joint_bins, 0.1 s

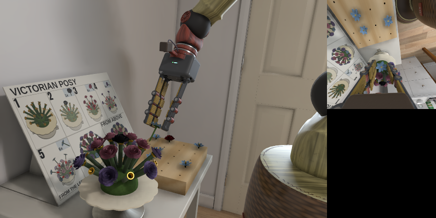R joints 17 -11 29 121 43 43 70, 451 10 196, 23 41 -88, -88 48 -1, 35. Torso joints 132. Base. Camera 368 641 390, 11 -96 -25, -99 -14 7

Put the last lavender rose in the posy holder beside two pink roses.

128 127 129 129 130 127 125 61 128 128 128 128
